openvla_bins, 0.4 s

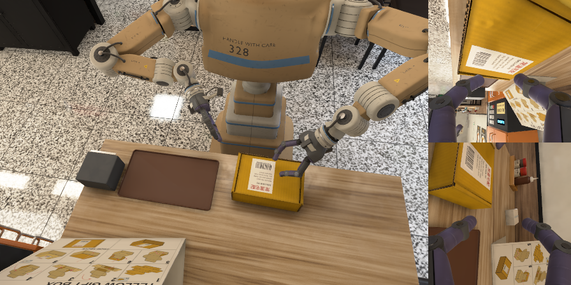R 9 -20 836, 45 88 -16, -16 -9 -98, 60, tips 0 -39 146, 0 38 147. L 203 70 810, -61 52 59, 23 84 -50, 39, tips 0 27 146, 0 -28 147. Base. Camera 882, -8 -50 -86

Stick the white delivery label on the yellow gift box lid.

128 128 128 128 128 128 151 128 123 128 128 133 128 180 127 99 128 128 128 100 128 132 128 128 124 128 128 128 128
